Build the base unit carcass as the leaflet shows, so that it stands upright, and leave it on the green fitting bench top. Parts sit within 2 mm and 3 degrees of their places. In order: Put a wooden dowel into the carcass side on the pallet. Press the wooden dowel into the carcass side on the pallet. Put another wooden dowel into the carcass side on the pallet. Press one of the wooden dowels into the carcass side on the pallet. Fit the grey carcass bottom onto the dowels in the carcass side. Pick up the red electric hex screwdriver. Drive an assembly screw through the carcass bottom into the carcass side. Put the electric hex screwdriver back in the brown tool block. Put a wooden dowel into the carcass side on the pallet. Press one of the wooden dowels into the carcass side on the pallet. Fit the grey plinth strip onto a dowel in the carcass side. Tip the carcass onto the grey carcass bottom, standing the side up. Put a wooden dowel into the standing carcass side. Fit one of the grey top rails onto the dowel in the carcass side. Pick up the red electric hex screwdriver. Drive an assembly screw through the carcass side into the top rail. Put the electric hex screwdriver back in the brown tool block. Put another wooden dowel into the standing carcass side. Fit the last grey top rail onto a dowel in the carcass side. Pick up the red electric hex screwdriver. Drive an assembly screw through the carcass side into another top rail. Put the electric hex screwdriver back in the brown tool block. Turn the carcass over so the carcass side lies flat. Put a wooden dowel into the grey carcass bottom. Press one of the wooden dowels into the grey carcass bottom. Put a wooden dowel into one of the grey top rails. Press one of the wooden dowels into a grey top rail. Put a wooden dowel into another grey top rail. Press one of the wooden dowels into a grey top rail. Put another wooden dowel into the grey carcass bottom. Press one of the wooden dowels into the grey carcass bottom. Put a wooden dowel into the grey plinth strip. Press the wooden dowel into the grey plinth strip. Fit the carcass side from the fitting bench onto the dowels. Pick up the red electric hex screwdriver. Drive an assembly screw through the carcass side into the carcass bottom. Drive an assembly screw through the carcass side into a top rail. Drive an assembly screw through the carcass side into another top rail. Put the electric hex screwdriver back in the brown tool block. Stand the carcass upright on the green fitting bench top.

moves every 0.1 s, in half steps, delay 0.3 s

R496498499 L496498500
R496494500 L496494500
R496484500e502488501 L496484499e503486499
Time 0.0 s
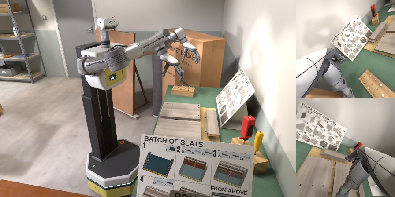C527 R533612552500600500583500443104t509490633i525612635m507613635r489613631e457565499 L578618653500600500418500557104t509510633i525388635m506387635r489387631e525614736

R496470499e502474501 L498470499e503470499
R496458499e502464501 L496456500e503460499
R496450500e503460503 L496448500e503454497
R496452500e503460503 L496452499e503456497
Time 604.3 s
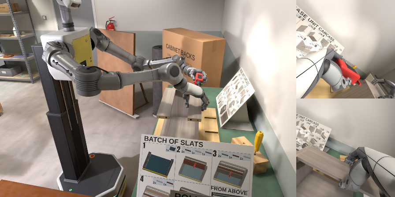C527 R552620475511597523597495477053t513517634i525586635m507586635r489587631e435570444 L573618554482512402402496517035t515472633i524420636m504422636r488434630e476619645

R497498507t505555477 L494490500505500521500t506452476r500499500
R496498505t504554477 L493490502506500528500t506452476i496535487r500503499
R495498502t504554477m499482495 L494492504507498531500t507451476r501504499
Rt504554477 L495494507507498531500t507451476i494533488
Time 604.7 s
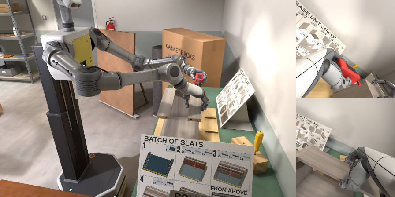C527 R552620475511597523597495478053t513517634i525586636m507587635r489587631e435570444 L573617554481512403403483517035t515473633i527421636m507422636r488433630e477616647

Rt504554478i497467491 L498492510506500524500t507451476i495533488r500498501
Rt504554478 L499494513504500512500t507450475r500494502
Rt504554478 L501496515t507450475
Rt504554478 L501498520500500504500t507450475i494530489r500499500
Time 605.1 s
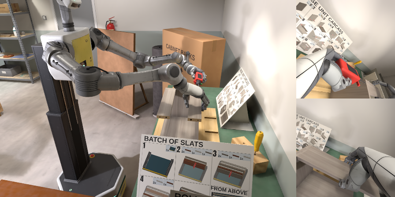C527 R552620475511597524597495478053t513517634i525586636m507587635r489587631e435571444 L573617554479512403409462515035t515474633i527423636m509422636r489436630e480612649

Rt504554478 L501496524t508450475r500504499
Rt504554478 L504496529t508450475r500505498
Rt504554478 L504496529t508450475r500502499
Rt504554478 L505498526t508450475m497522492r500497501
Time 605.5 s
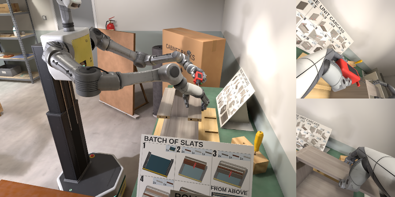C527 R552620476511596524597495478053t513517634i525586636m507587635r489587631e435571444 L573616555479512403409461515035t515474633i528423636m509422636r489433631e480611650

Rt504554478 Lt507450475i494533487m497521492r500498501
Rt504554478 Lt507450475
Rt504554478 L502496522t507450475
Rt504554478 Lt507450475i491532488m497520493
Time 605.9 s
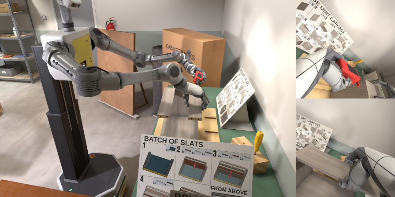C527 R552620476510596524598495479053t513517634i525586636m507587635r490587632e435571444 L573617556478512403409461515035t515474633i529423636m509422636r489433631e480611650

Rt504554478 Lt507450475
Rt504554478 Lt507450475
Rt504554478 Lt507450475i493533487
Rt504554478 L496496499t507450475
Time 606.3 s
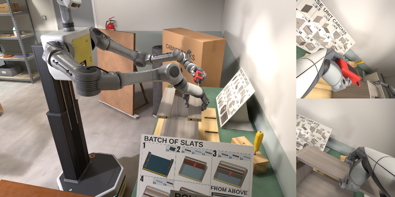C527 R552620475510597524597495478053t513517634i524586636m507587635r489587632e435571444 L574617559479512403410460514035t515474633i529423636m508422636r489434631e480611651

Rt504554478 L497496497t507450475
Rt504554478 Lt507450475
Rt504554478 Lt507450475m499520493
Rt504554478 Lt507450475
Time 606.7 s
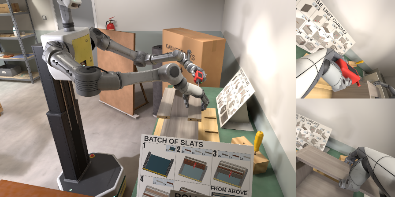C527 R552620475511597524597495478053t513517634i524586636m507587635r489587632e435571444 L574617559479512403410459514035t515474633i528423636m507422636r489434631e480611651

Rt503547483i498472493m500484496r500493499 L495496502t506450475
R496496500t500521496i499488499m500493499r500497500 L498496512497500490500t506450475
R495496502t500499500i500501500m499500500r500501500 L501496524495500479500t506450475
Rm500501500 L500492532495502474500t506450475
Rr500501500 L496484537499504474500t506450475
Rt500501500i499500500m500501500r500501500 L485466544512504475500t506450475
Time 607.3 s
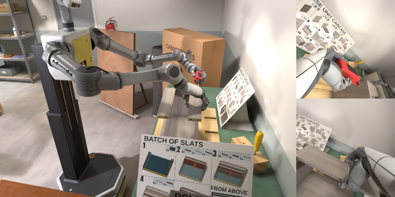C527 R552620475511597524597495478055t513516634i525587636m507587636r489588632e435571444 L574617560480513403408464515035t515474633i528423636m507422636r489434631e479612652

Rt500499500i500501500m500502500r500502500 L472444549528508479500t506450475
Rt499495500i500506500m500506500r500506500 L462430554538510480500t506450475
Rt499491500i500510500m500508500r500508500 L459424555542510480500t506450475
R497498501t499491500i500511500m500510500r500510500 L459424555544510481500t506450475e515424561
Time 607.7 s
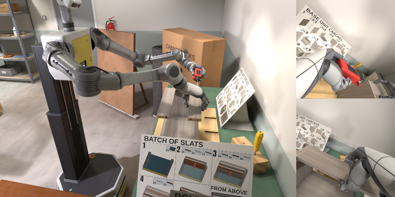C527 R552620475511597524597495478059t513514634i524589636m507589636r489589632e434571443 L573612569480522405403482516035t515474633i528423636m507422636r489434631e478610661

Rt499492500i500509500m499509500r500510500 L460424553543510482500t506450475
Rt499496500i500504500r500506500 L458424552544510481500t505450475
Ri500501500m500501500r500502500 L458424552546512481500t505450475r500499500
Ri500498500r500498500 L458424552545512483500t505450475
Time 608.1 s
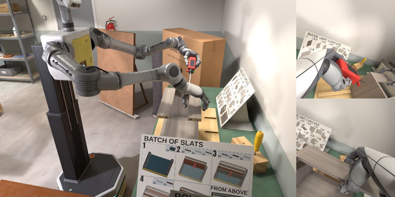C527 R552620475511597524597495478078t511506634i524600636m507599636r489599632e435571443 L565598581479555419402491518035t515474633i528423636m507422636r489434631e479596676

Ri500497500m500497500 L456426552543510482500t505450475r500500499
Ri500497500r500497500 L456426552544510481500t505450475r500503499
Rm500497500 L456426552544510481500t505450475r500504499
L456428552546510481500t505450475r500504499
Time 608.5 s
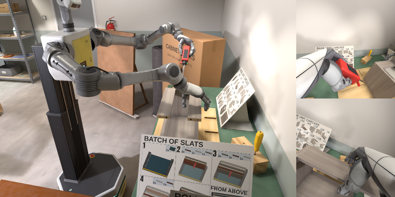C527 R552620476511597524597495478083t511503634i525601636m507602636r489602632e435571444 L556584593484581443403497524035t515474633i528423636m507422636r489433631e479578685

Rt500501500 L457428550545510483500t505450475r500499501
L458430548543510484500t505450475r500494502
L459436544541510484500t505450475
L467448536531508486500t505450475
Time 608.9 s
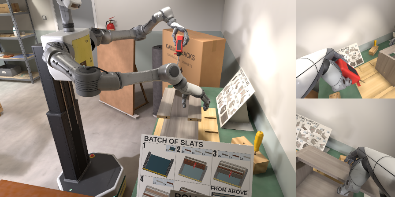C527 R552620476511597524597495478080t511503634i524599636m507599636r489600632e435571444 L547570606495597475405503530035t515474633i528423636m507422636r489437629e477562690

L477464526523504492500t505450475r500504499
L488478515512502496500t504450475r500506498
Lt504450475r500504499
Lt504450475r500496501
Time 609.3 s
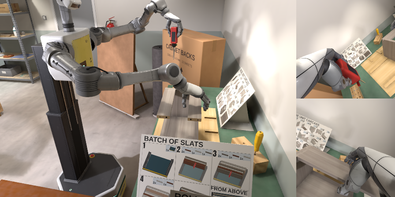C527 R552620476511597524597495478079t511503634i524599636m507599636r489600632e435571444 L540558616506600501407505537035t515474633i528423636m507422636r489431631e475553692

Lt504450475
Lt504450475
Lt504450475r500503499
Lt504450475r500506498
